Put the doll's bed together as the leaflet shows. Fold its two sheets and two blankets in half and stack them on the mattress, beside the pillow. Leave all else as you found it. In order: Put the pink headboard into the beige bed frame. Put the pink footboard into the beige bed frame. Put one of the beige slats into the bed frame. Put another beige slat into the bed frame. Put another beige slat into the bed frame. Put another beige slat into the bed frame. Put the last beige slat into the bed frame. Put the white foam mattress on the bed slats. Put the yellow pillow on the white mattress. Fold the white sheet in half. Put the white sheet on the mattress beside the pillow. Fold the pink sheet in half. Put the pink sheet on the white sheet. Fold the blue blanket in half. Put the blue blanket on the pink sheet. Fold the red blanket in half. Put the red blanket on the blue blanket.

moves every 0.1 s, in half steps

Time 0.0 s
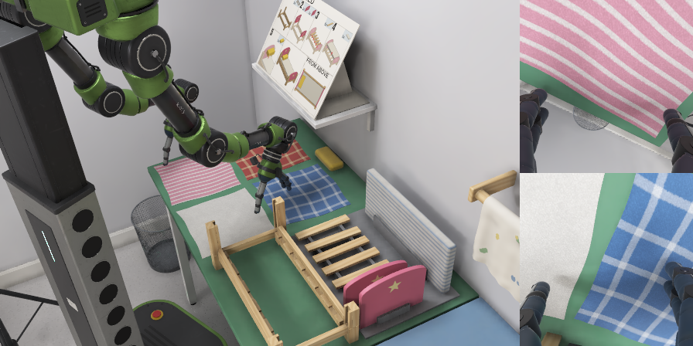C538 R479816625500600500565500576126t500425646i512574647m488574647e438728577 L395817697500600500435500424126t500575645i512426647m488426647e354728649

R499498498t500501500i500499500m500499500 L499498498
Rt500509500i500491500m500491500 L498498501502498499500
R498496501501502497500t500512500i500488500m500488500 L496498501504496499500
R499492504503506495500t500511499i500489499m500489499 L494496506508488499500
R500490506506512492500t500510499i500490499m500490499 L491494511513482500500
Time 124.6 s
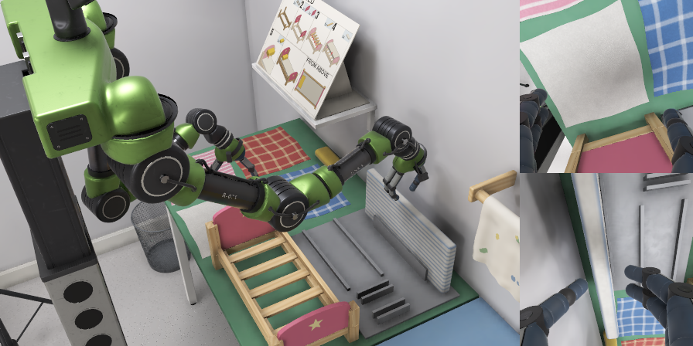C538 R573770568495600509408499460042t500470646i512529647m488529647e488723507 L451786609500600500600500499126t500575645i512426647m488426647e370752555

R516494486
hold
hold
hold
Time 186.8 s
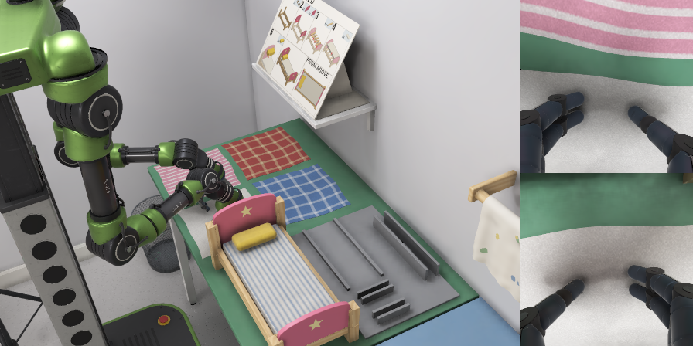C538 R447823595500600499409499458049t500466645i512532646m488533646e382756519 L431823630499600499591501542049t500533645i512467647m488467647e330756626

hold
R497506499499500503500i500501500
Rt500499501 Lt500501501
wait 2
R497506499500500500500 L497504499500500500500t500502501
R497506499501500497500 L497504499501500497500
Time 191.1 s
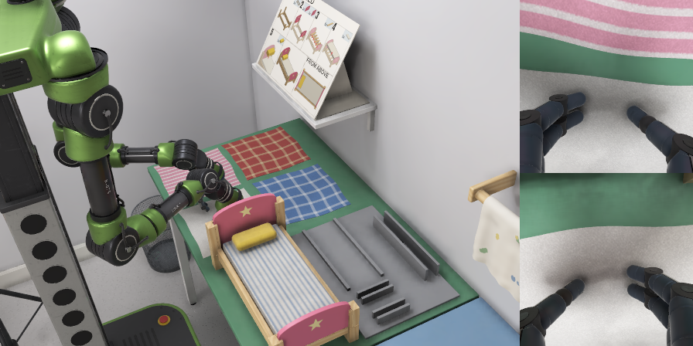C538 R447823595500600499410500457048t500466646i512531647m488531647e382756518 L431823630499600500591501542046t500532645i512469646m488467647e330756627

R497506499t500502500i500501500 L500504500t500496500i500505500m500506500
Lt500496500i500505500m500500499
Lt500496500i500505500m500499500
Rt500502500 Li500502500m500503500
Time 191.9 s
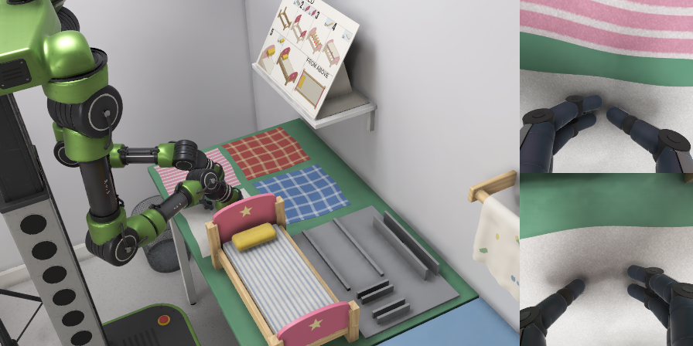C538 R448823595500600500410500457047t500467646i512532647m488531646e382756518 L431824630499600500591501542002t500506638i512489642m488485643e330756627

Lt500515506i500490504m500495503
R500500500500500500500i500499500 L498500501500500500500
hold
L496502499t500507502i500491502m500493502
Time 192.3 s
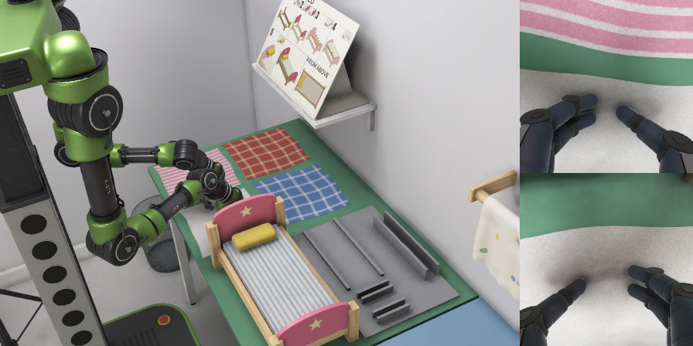C538 R448823596500600500410500457046t500469646i512532647m488531647e382756518 L431824630500600500591501542021t500520644i512482645m488481645e330756627

R497500499 Lt500506502i500492502m500493502
Ri500498500 Lt500507502i500492502m500493502
Lt500507502i500493502m500493502
Rt500501499 Lt500508502i500493502m500493502
Lt500508502m500493502
Rt500500499 Lt500509502
Rt500498500 Lm500493501
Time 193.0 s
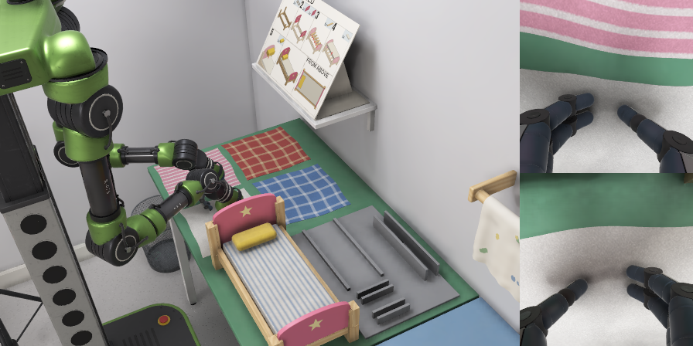C538 R447823595500600500410500457044t500470645i512531647m488531646e382756518 L431823630499600499591501542026t500521645i512478646m488478646e330756627

Lt500510501i500494501
Lm500493501
Lt500510501
Lt500510502i500494502
hold
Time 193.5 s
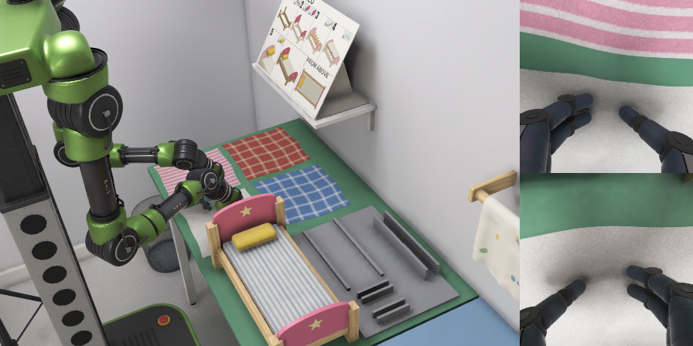C538 R447823595500600500410500457045t500468645i512531647m488531646e382756518 L431823630499600499591501542030t500524645i512477646m488475646e330756627

R500504500
R500506500 Lm500498501
R500508500 Lm500499501
Lt500505501i500496501m500500501
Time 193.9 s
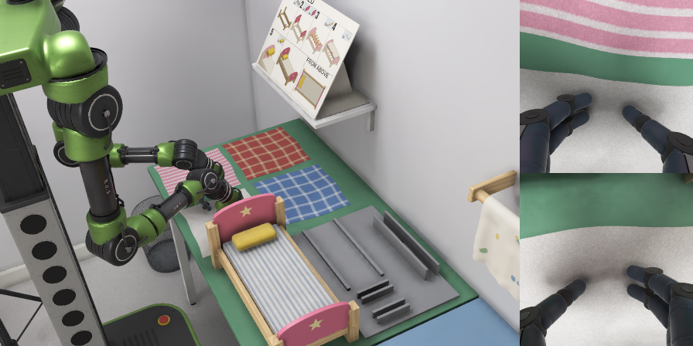C538 R448823595500600500410500457046t500468645i512531646m488531646e382756518 L431823630500600500591500542035t500527646i512476647m488474647e330756627

Lm500500501
R500506500 L500506500t500503501i500497501m500501501
Rt500500501m500501501 Lm500501500
Lt500502501m500502500
Lt500501501
Li500499500m500503500
Rt500499500 Lt500501500
Ri500499500 Lt500501500m500503499
Rt500498500 Lt500499500i500501500m500504499
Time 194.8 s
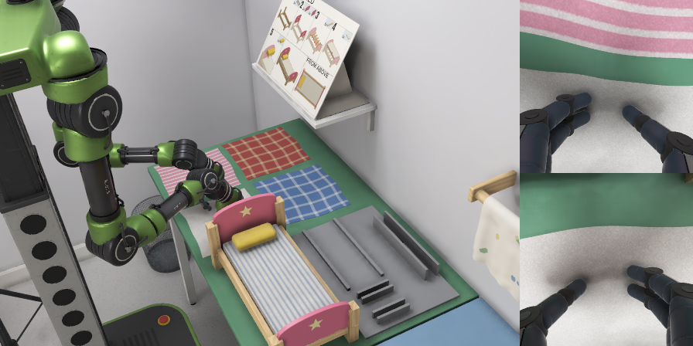C538 R448823595500600500410500457046t500469645i512531647m488531647e382756518 L431823630500600500591501542034t500527646i512475647m488475647e330756627

Lt500495500i500505500m500507499
Lt500494500i500506500m500506500
R500504500 Lt500494500m500505500
L497506499t500499499i500502499m500505500
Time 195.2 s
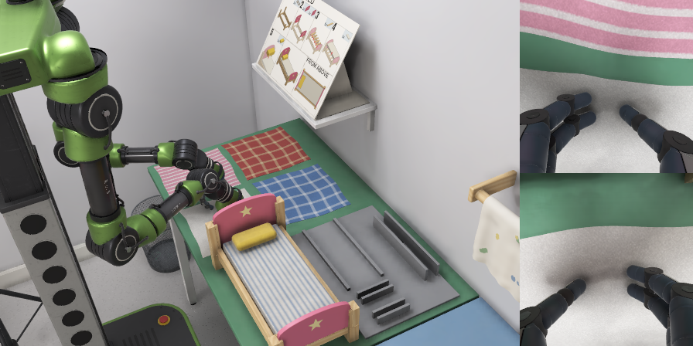C538 R448823595500600500410500457046t500468645i512531647m488531647e382756518 L431823630499600500591501542027t500523646i512475648m488482647e330756627

R500506500 Lm500506500
L498504501m500505500
L498504501m500506500
Li500501500m500506500
L500506500t500496499i500503499m500504498
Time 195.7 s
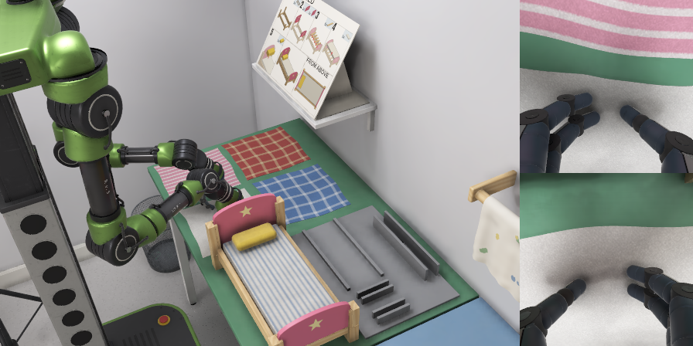C538 R448823595500600500410500457046t500468645i512531647m488531647e382756518 L430823630499600499591501542026t500524645i512476647m488486647e330756627

Lt500487496i500510497m500510495
Lt500480492i500516495m500517493
Lt500480491i500516494m500516493
Lt500486494i500513496m500512495
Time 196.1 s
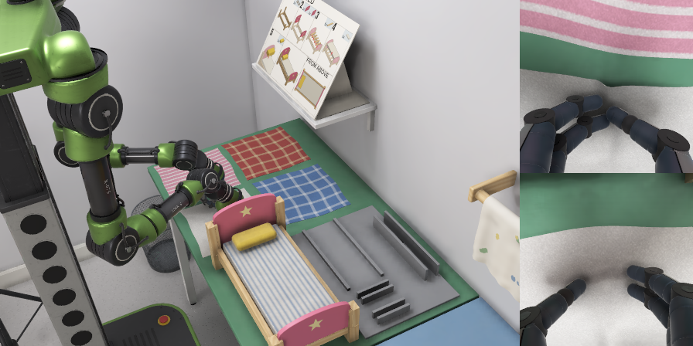C538 R448823595500600500410500457046t500468645i512531647m488531647e382756518 L431824630499600499591501542000t500509640i512487643m488498642e330756627

R497504499 L500502500i500508498m500509497
L500504500m500510497
R500500500500500500500t500498501 L500500500t500510507i500492505m500495504
Ri500499500 Lt500508507i500494506m500497504
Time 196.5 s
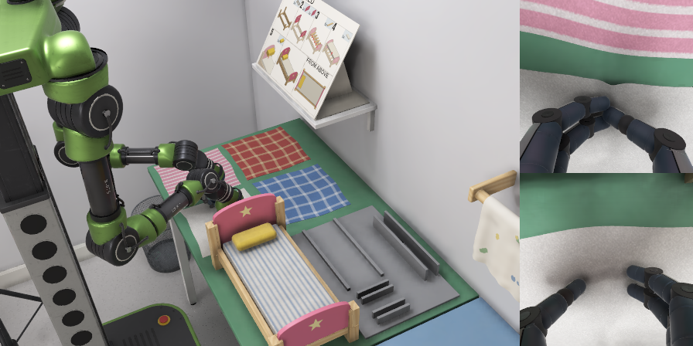C538 R448823595500600500410500457046t500468646i512531647m488531647e382756518 L431824630499600500591501542000t500506640i512494642m488499643e330756627

R500500500 Lt500506505i500496504m500493503
Rt500498500 Lt500501502i500500502
Lt500499501i500502501
Ri500501500 Li500502501
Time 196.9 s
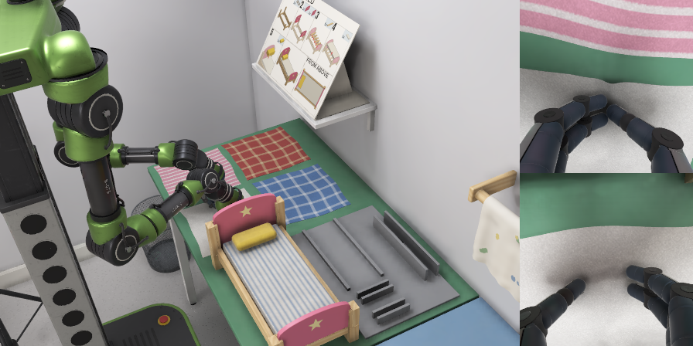C538 R448823595500600500410500457047t500467646i512530647m488531647e382756518 L431823630500600500591501542000t500509644i512492646m488495646e330756627

Lt500498501i500503501
Lt500497501i500504501
R500504500m500500499 Li500499500
R500506500 Lt500495500
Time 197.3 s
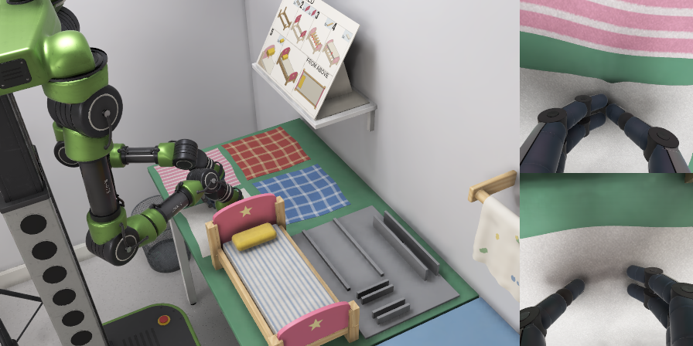C538 R448823596500600500410500457047t500467646i512531647m488531647e382756518 L431823630500600500591500542000t500508646i512492647m488493646e330756627

R500508500 Lt500495498i500505498m500503499
Rt500500501 Lt500488493i500512495m500509496
R497508499t500500501i500499500 Lt500480488i500518492m500515493
Lt500480488i500516492m500515492
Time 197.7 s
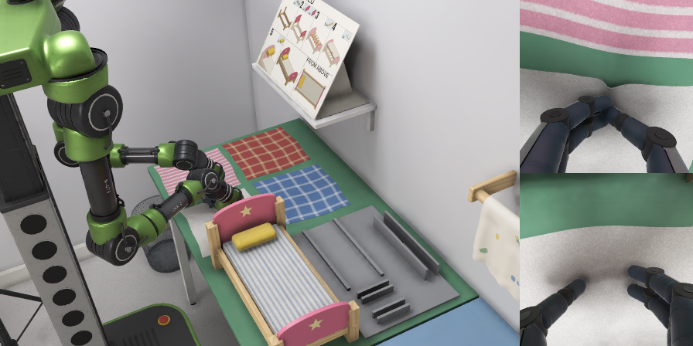C538 R448823596501600500410500457047t500468646i512532646m488531646e382756519 L431824630499600500591501542000t500502643i512498645m488497645e330756627

Rt500499500i500498500 Lt500483490m500513493
R497506499
hold
hold
R497508499
Rt500501500i500498501
hold
R497506499m500500501
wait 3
R500508500t500502500i500498500
hold
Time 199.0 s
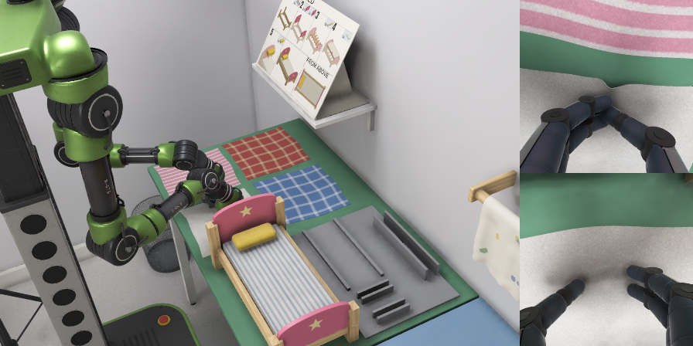C538 R448823596500600499410500457047t500467646i512531647m488531647e382756519 L431824630499600500591501542000t500501643i512498645m488497644e330756627

hold
R497506499
hold
hold
Rt500502500
R497508499
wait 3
R497506499i500497500
Rt500503499m500500499
hold
hold
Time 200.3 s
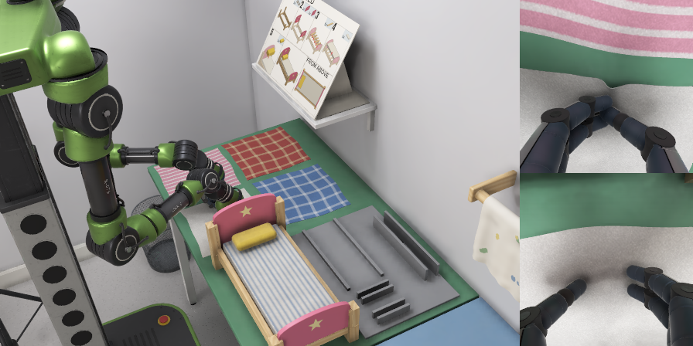C538 R448823595500600499410499457044t500469645i512531646m488531646e382756519 L431824630499600500591501542000t500501643i512498645m488497644e330756627

R500508500
R500506500i500498500m500500501
Rt500500501
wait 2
Rt500499501
Rt500498500
hold
Rt500497500m500499500
hold
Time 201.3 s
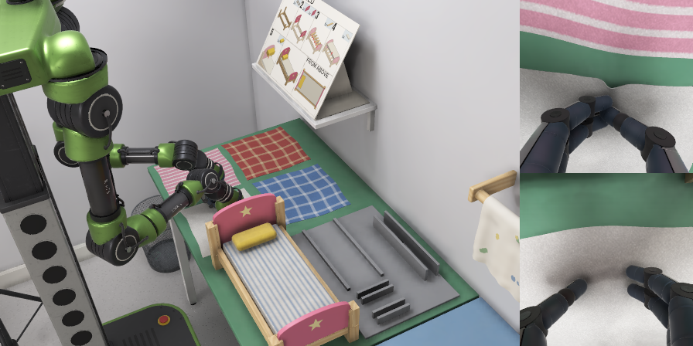C538 R448823595500600500410500457044t500469645i512530646m488531646e382756519 L431824630499600500591501542000t500501643i512498645m488497644e330756627

hold
Rt500497501i500499500
hold
R500508500
Rt500496501
hold
Ri500500501
Ri500500501m500500501
Rt500495501
Rt500501501i500496500m500497500
R500508500t500504500i500495500m500495500
Rt500505500
Rt500505500i500499500m500495500
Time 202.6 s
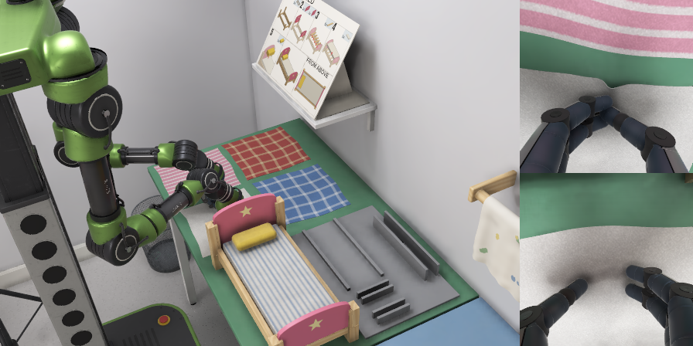C538 R448823596500600500410500457042t500470646i512530647m488528647e382756519 L431824630499600500591501542000t500501643i512498645m488497644e330756627

Rt500502500m500495500
Rt500500499m500495500
Ri500499500m500495500
Rm500495500
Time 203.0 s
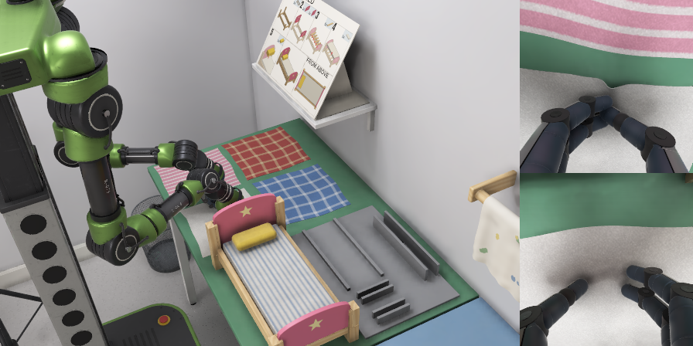C538 R448823596500600499410500457040t500470645i512530647m488524647e382756519 L431824630499600500591501542000t500501643i512498645m488497644e330756627

Rm500495500
Rt500503500i500497500m500497500
Rt500512497i500490498m500490497
Rt500521494i500484496m500484495
Rt500522492i500480494m500481493
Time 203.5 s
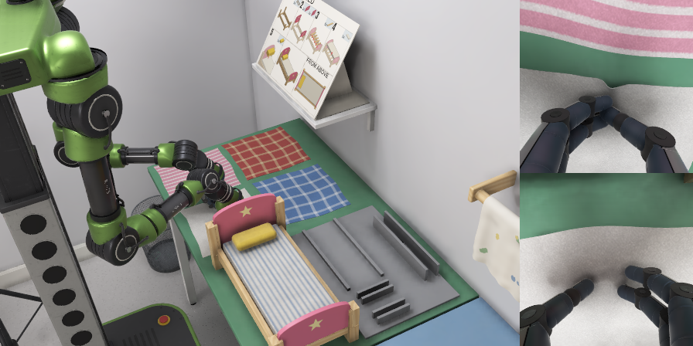C538 R447823595499600499410499457023t500482642i512527646m488516644e382756519 L431824630499600500591501542000t500501643i512498645m488497644e330756627

Rt500515494i500480495m500486495
Rt500491506i500504503m500506504
Rt500490508i500505505m500507506
Rt500493506i500503504m500505505
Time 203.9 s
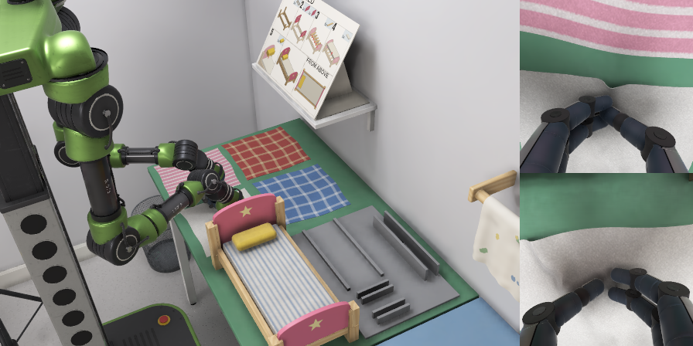C538 R448824596500600500410500457007t500488643i512515644m488510644e382756519 L431824630499600500591501543000t500501643i512498645m488497644e330756627

R497502499t500499503m500500503 L498498501
Rt500501502i500498502m500498502
Rt500502501i500497501m500497501 L500500500
Rt500504500i500496500m500495500
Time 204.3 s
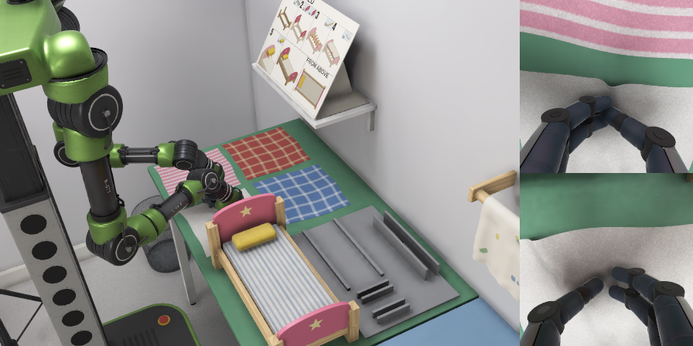C538 R448823596500600500410500457006t500488645i512514647m488509647e382756519 L431824630499600500591501542000t500501643i512498645m488497644e330756627

Rt500505500i500494500m500494500
Rt500505500m500499500
Rt500505500i500495500
Rt500505500i500494500
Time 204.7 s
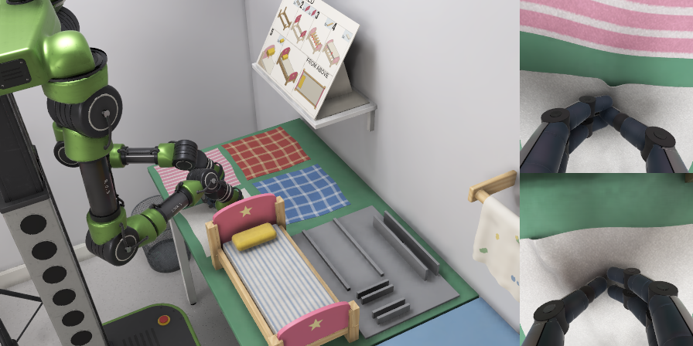C538 R448823596500600500410500457000t500493646i512510647m488508647e382756519 L431824630499600500591501542000t500501643i512498645m488497644e330756627

R500508500t500506500i500498500
Rt500504498i500495498m500496498
Rt500513493i500487495m500488495
Rt500520488i500480491m500482492
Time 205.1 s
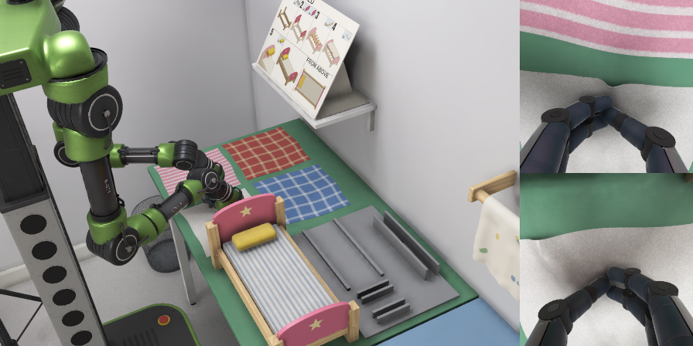C538 R448823596500600499410500457000t500497645i512510647m488505646e382756519 L431824630499600500591501542000t500501643i512498645m488497644e330756627

Rt500521487i500478490m500482492
Rm500484492
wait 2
R500502500i500481491 L500496500
R500498500 L500492500
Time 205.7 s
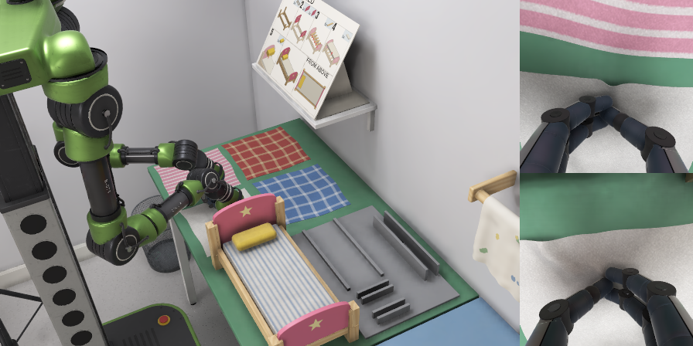C538 R448823596500600499410500457000t500499644i512507646m488502645e382756519 L431824630499600500591501542000t500501643i512498645m488497644e330756627

R499490498 L500484500
R499482498 L497480499
R497478499 L497478499
R498478501 L497478499
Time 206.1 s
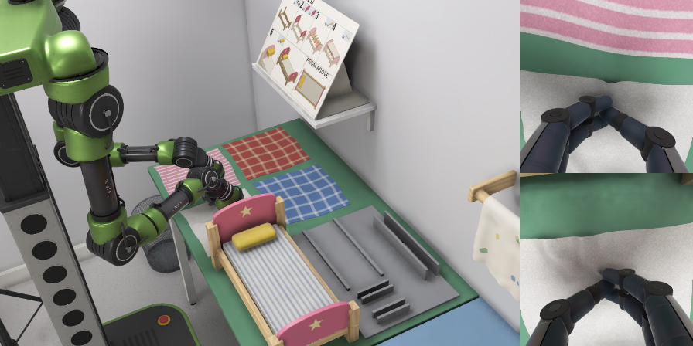C538 R448821596500600500410500457000t500501643i512504645m488502645e382756518 L431821630499600500591501542000t500501643i512498645m488497644e329756627

R498482501 L499482498
R497486499 L498486501t500489494i500510495m500509496
Lt500496498i500505499m500503499
Rt500513492i500488494m500488494 Lt500502501i500500501m500498501
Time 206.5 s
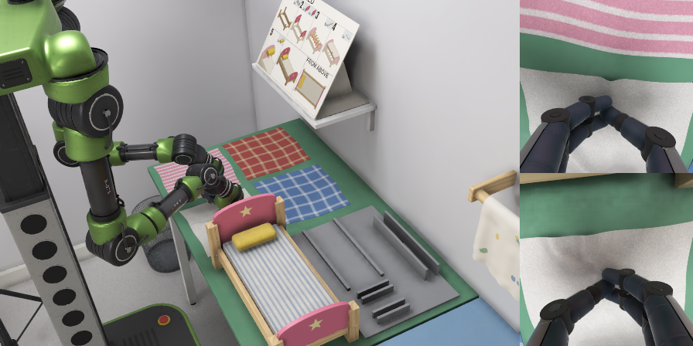C538 R448819596500600500410500457000t500501643i512504645m488502645e382756518 L431818630499600499591501542000t500502643i512497645m488497645e329756627

R500498500 Lt500503501i500499501m500497501
Ri500487494 Li500499500
Rt500510495i500491496m500491496 L499498498
Rt500504498i500495498m500496498
Rt500498500i500500499m500501500
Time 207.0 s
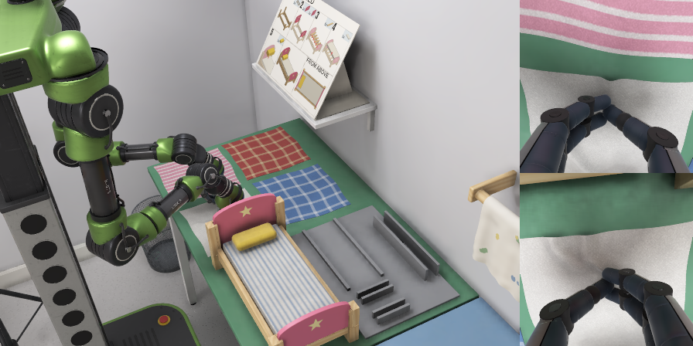C538 R448819596500600500410500457000t500499644i512504646m488503646e382756518 L431818630499600499591501542000t500505644i512496646m488494646e329756627

Rt500497500i500501500m500501500 Lm500501500
hold
hold
hold
hold
hold
Ri500499500
hold
hold
hold
Lt500499500
hold
Li500501500
hold
Rm500501500
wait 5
Ri500499499
hold
Rt500498501i500501500m500502501 Lt500500501i500499500m500499500
Rt500484504i500514503m500516504 Lt500515504i500485503m500486503
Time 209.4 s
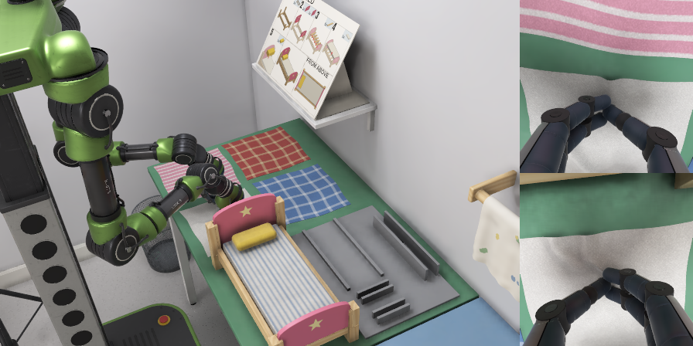C538 R448819596500600500410500457000t500496643i512505646m488504646e382756518 L431818630499600500591501542000t500505644i512496646m488494646e329756627

Rt500463505i500531504m500535505 Lt500538504i500464504m500468504
Rt500452502i500544502m500548501 Lt500549500i500452500m500453500
Rt500465499m500536498 Lt500537498m500463499
Rt500476496i500526496m500524496 Lt500521497i500476497m500476497
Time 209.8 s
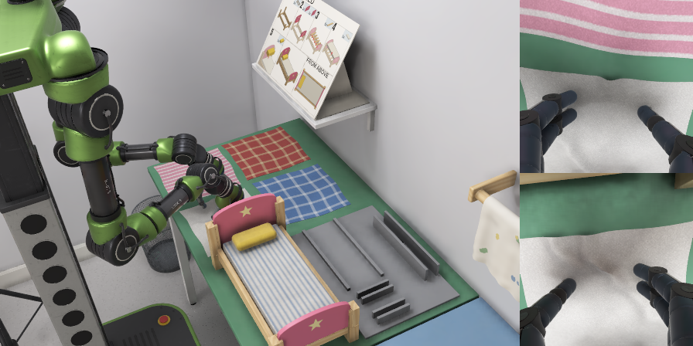C538 R448819596500600500410500457068t500456649i512539650m488543650e382756518 L431818630499600500591501542070t500545648i512458649m488458649e329756627

Rt500489497i500514497 Li500489498
hold
Rm500502499
Rt500500501m500500499
Rm500499500
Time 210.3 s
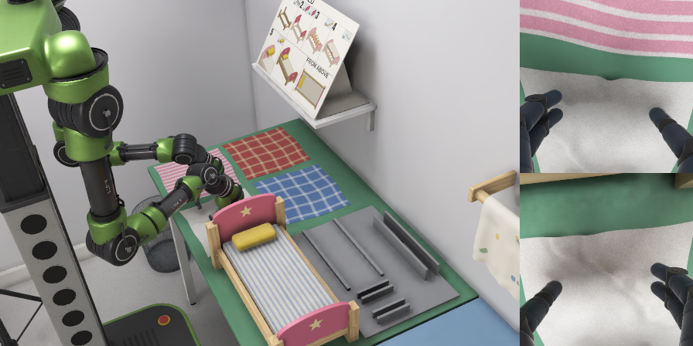C538 R448819596500600500410500457101t500440645i512558647m488559646e382756518 L431818630499600500591501542099t500559646i512442647m488442647e329756627

Rt500501500
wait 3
R497500499 L498500501
R499502498 L498502501
R500504500 L500506500
R502506499 L500508500
R502508499 L502510499
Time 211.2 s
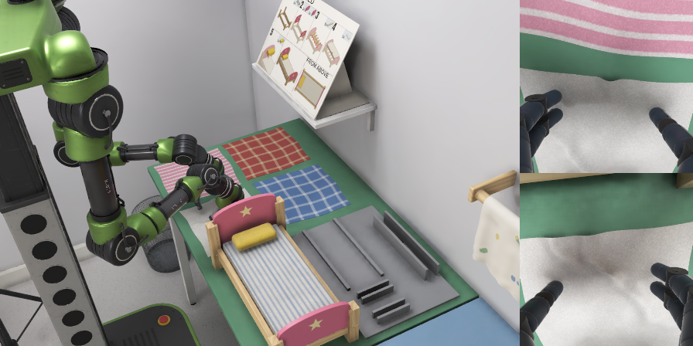C538 R448819596500600500410500457100t500441645i512558647m488558647e382756518 L431819630499600500591501542099t500559646i512442647m488442647e330756627

R502510499 L502512499
R502512499 L502512499
R502510499 L500510500
R502508499 L500508500
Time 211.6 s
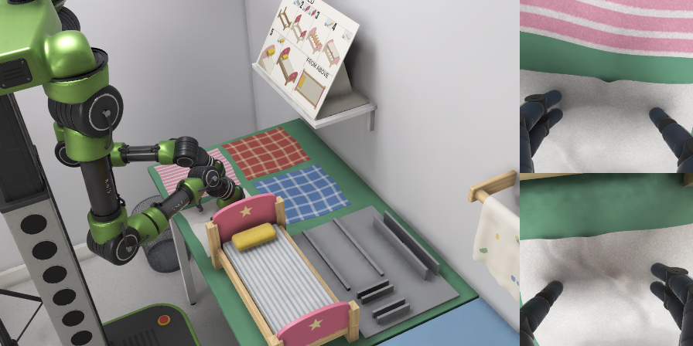C538 R449821596500600500410500457100t500441645i512558647m488558647e383756519 L432821630499600500591501542099t500559646i512442647m488442647e330756626

R502506499 L500508500
hold
R499504498 L499504498
R499502498
